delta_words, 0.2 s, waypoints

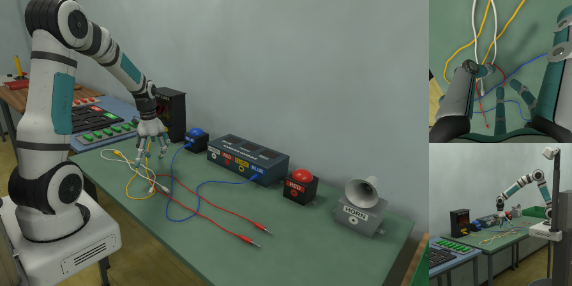R -222 495 992, 10 100 -1, 99 -10 -6, 40, tips 0 -28 147, 113 -37 129, 16 23 146, -17 22 146, -112 -36 130. Base. Camera 582, 1 41 91, 100 -2 0

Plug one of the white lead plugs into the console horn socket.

R right 14 down 3 near 49 cw 14 tipleft 2 open 1t500500500i500500500m500500500r500500500l500500500 B500500500
